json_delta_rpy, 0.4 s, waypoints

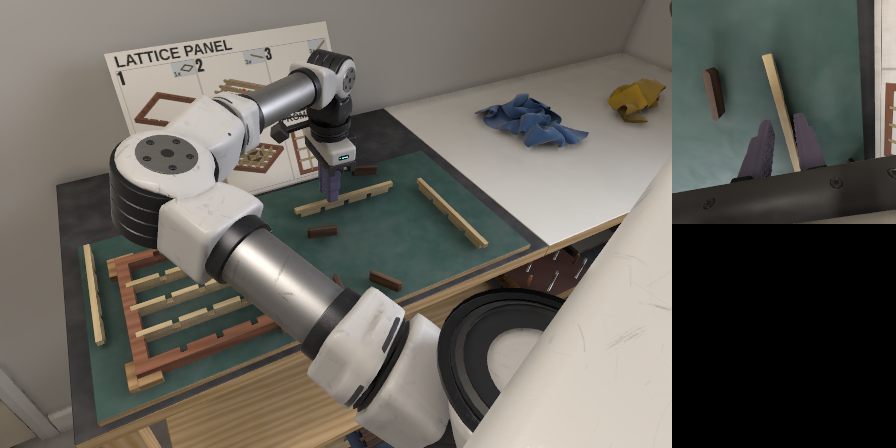R 695 -272 55, 0 0 -100, 93 -36 0, 22. Camera 233 204 567, 51 -55 -67, -72 -69 2

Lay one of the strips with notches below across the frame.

{"arm": {"position": {"x": -2.3, "y": -6.9, "z": -22.5}, "rotation": {"roll": 0.0, "pitch": -0.1, "yaw": 0.1}}}
